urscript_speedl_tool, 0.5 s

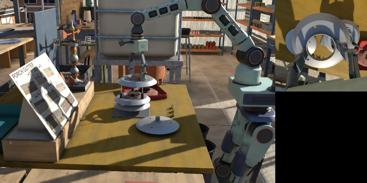R 2 425 1566, 1 100 0, -55 1 84, 92. Base. Camera 1548, 0 31 95, 100 -1 0

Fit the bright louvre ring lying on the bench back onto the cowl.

speedl(in_tool([-0.066, 0.193, 0.040, -0.01, 0.00, 0.18]), a=5)
rq_move(109)
set_base([0.000, 0.000, 0.000])
